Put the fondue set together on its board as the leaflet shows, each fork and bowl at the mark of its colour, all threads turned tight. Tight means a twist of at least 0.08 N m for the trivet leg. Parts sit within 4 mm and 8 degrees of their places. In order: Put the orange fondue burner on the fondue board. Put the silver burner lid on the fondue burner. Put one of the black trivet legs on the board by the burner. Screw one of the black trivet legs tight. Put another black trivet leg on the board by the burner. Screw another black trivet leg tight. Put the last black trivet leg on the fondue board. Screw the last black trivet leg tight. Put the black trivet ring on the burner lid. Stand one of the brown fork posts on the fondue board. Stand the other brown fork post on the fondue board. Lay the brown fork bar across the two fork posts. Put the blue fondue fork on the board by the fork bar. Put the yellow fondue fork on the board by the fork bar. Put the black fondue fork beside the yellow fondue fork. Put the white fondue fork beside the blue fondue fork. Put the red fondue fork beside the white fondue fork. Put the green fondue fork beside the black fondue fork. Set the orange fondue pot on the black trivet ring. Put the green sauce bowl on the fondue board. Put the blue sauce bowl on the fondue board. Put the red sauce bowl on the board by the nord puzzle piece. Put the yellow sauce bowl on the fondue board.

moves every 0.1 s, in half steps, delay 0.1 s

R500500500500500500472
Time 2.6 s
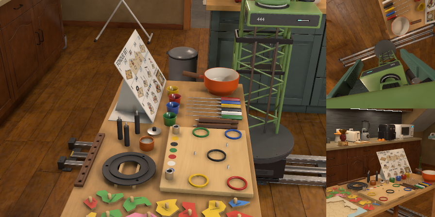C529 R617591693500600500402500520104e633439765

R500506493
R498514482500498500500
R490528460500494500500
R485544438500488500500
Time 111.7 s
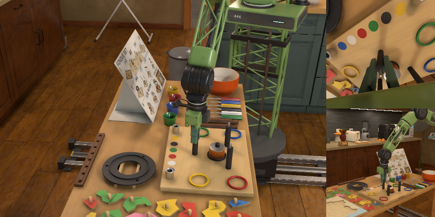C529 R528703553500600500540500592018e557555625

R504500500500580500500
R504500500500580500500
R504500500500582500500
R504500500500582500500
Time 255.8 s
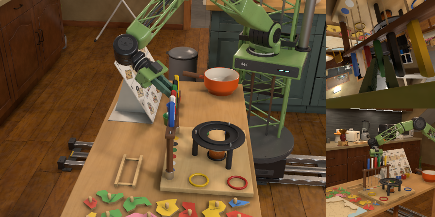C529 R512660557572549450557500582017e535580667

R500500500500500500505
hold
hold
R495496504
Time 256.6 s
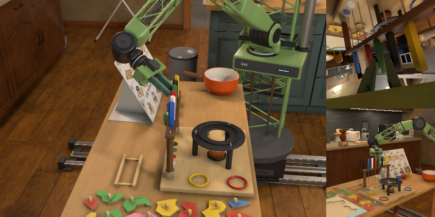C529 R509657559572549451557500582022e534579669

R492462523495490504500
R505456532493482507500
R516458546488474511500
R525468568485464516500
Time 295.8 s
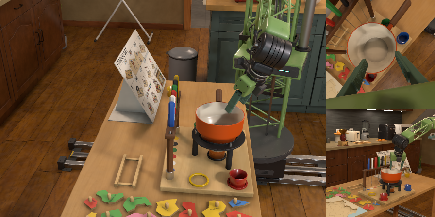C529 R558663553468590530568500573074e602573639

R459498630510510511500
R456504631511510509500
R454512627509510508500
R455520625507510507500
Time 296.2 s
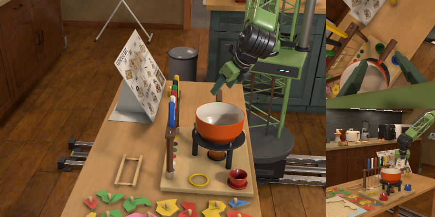C529 R549663582464585539573500568074e599556654

R453526624
R454532620503504502500
R454536620
R453542617
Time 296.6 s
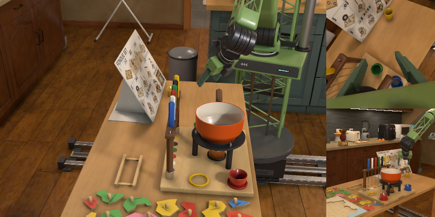C529 R539669609463583542576501565074e593546667

R452546614
R453550613
R453554613
R453556613
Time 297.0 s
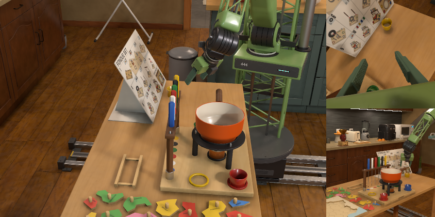C529 R528680634463583542576501565074e585541676

R454560608
R453562606
R455564602
R459564597
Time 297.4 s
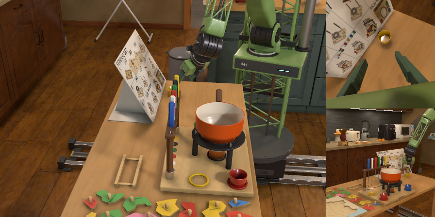C529 R518693658463583542576500565074e574541682

R464556582
R472546563
R481536540
R489524521
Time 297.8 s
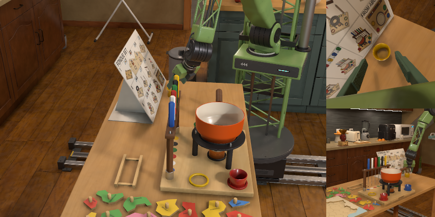C529 R511704674463583542576500565074e562546684

R495512508
hold
hold
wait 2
R495510504
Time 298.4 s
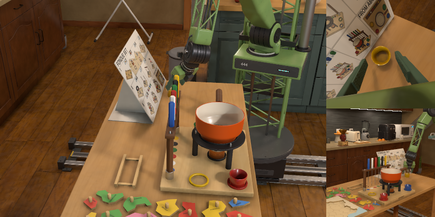C529 R510707677463583543576500565074e559547683

R490520508
R488528511
R489526514
R489524514
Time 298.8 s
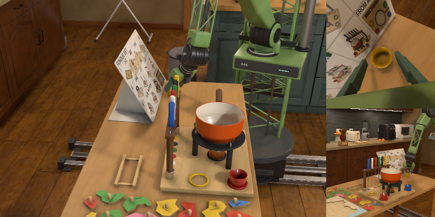C529 R508711678463583543576500565074e556550682

R492518512
R497510505
hold
hold
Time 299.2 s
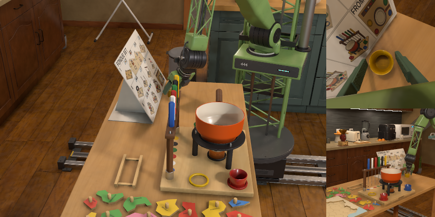C529 R506715680463583543576500565074e553553681

R500500500500500500460
R500500500500500500460
R500500500500500500460
R500500500500500500460
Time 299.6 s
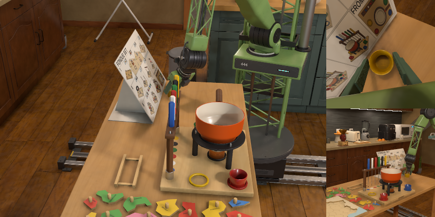C529 R506715680463583543576500565057e553553681

R500500500500500500490
R500500500500500500490
R500500500500500500490
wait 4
R500488500
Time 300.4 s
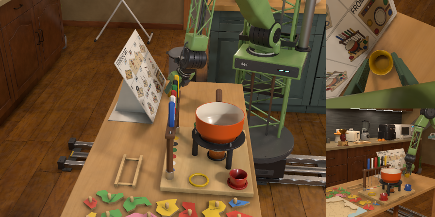C529 R506715680463583543576500565056e553553681

R501474498
R507462490
R512456474
R523440450
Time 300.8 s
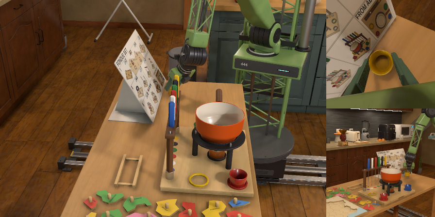C529 R507710679463583542576500565056e555549684

R532428428
R537426410
R535428399
R532430392
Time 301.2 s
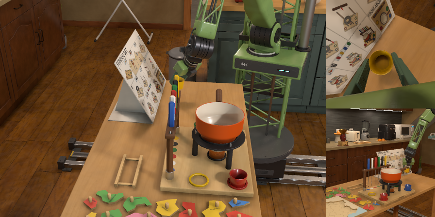C529 R513695665463583543576500565056e568542684

R531434389
R526440386
R524444382
R520448380
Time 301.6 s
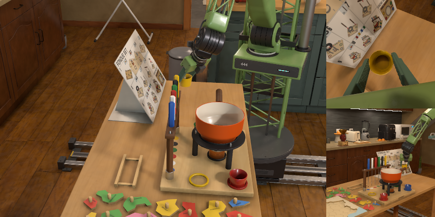C529 R520681640464583543576500565056e579541680

R519452379
R515456377500498500500
R512460374
R509464372502494501500
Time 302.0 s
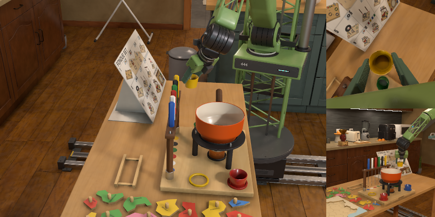C529 R524670613464583543576500565056e584547670

R507468371502488501500
R504470369499482502500
R500472367499478502500
R497478365499474502500
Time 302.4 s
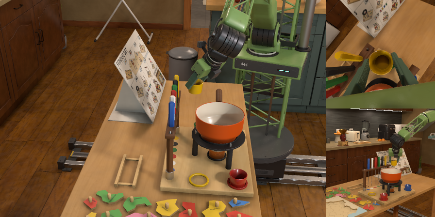C529 R526662585461583540571499571056e587558656

R495484364499470502500
R494488365499468502500
R493496367499468502500
R494508372499472502500
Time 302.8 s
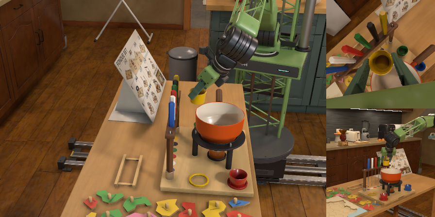C529 R526657555453583531555499584056e589574642

R493518381499474502500
R496538395499478502500
R499556409499484502500
R501584429499490502500
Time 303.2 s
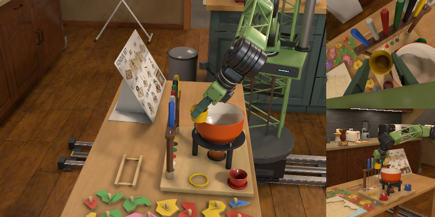C529 R526661530448583522538500592056e589598627

R500612448
R500624467
R501626479
R503608492
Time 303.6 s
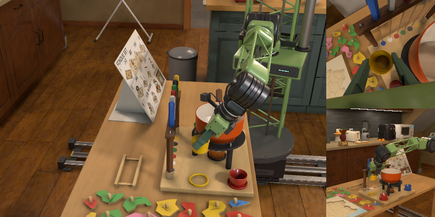C529 R526683517447583519534500594056e589622617

R501586498
R500558500500500500500
R500534500
R500516500
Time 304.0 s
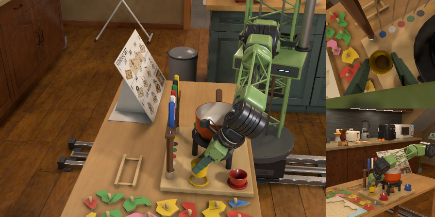C529 R526702516447582519534500594056e589630614

R500504500
R500500500
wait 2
R500510500
R500522500
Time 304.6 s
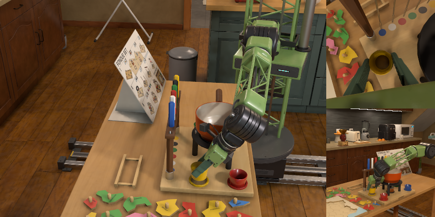C529 R527704516447582519534500594056e589631614

R500526500
R500520500
hold
hold
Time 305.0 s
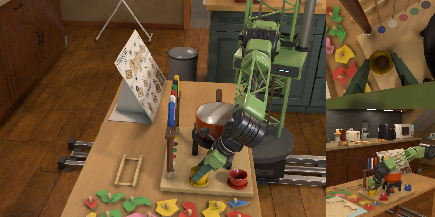C529 R527709516447582519534500594056e589633613

R500502500
hold
hold
R500502500500500500511
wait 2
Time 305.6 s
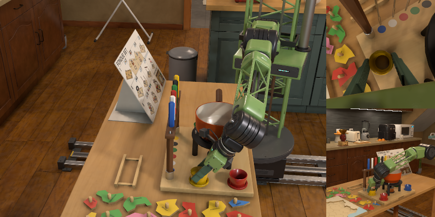C529 R527709516447582519534500594059e589633613

hold
R504494498
R509484497
R516474494
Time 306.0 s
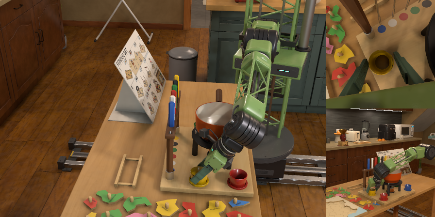C529 R527709516447582519534500594067e589633613

R523464491
R514456493
R492448497
R468432501500500500537
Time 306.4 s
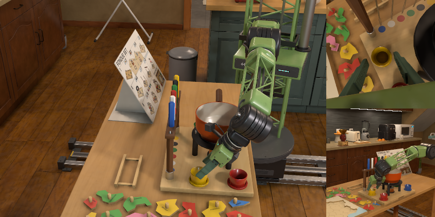C529 R531702515447582519534500594067e591631613

R457414503
R459392509
R470382514
R491388521
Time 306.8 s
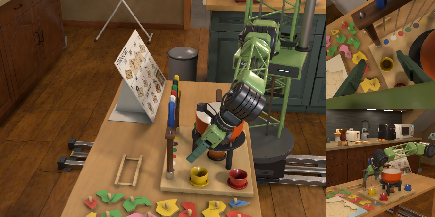C529 R523683515447583519534500594090e587630615

R515402524
R529410528
R529408533
R523398538
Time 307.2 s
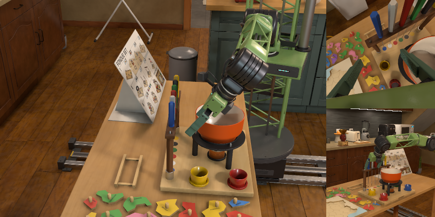C529 R524661521447582519534500594104e588613620

R524406537
R527428529
R524454518
R517472511
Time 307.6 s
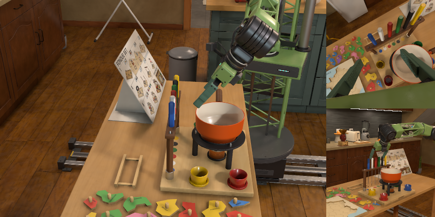C529 R530641528447582519534500594104e592594628

R509488504
hold
hold
hold
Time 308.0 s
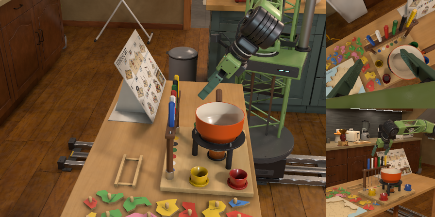C529 R532637530447582519534500594104e594591629

hold
hold
hold
hold
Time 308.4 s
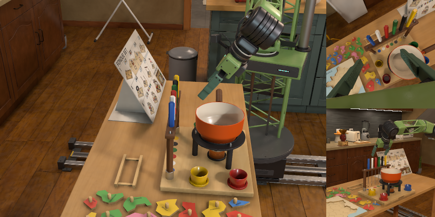C529 R532637530447582519534500594104e594591629

hold
hold
hold
hold
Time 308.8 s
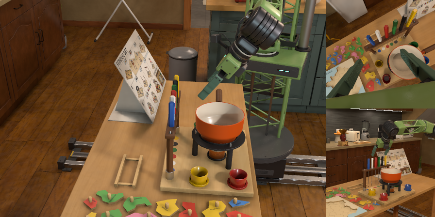C529 R532637530447582519534500594104e594591629

done
